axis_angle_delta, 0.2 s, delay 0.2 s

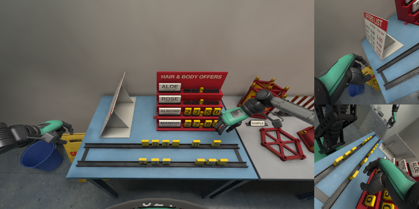R 427 -329 124, 2 2 -100, -16 99 2, 30, tips 15 25 125, 24 69 126, 6 70 125, -10 41 66, -21 39 60. L 346 378 186, 0 0 -100, -100 0 0, 5, tips 15 -39 124, 21 -82 125, 6 -37 72, -10 -40 66, -22 -39 60. Base. Head 0 46. Camera 82 0 668, 69 0 -72, 0 -100 0

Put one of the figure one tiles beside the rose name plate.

right position: -5.0 0.7 -1.0; rotation: -0.02 0.02 1.00 33.7; gripper: 2.9; thumb: 0.0 0.0 0.0; index: -0.1 0.0 0.0; middle: 0.0 0.0 0.0; ring: 0.0 0.0 0.0; little: 0.1 0.0 -0.1
left position: 0.0 0.0 0.0; gripper: 0.5; thumb: 0.0 -0.1 -0.1; index: 0.0 0.0 0.0; middle: 0.0 0.0 0.0; ring: 0.0 -0.1 -0.1; little: 0.0 0.0 0.0
base: 0.0 0.0 0.0
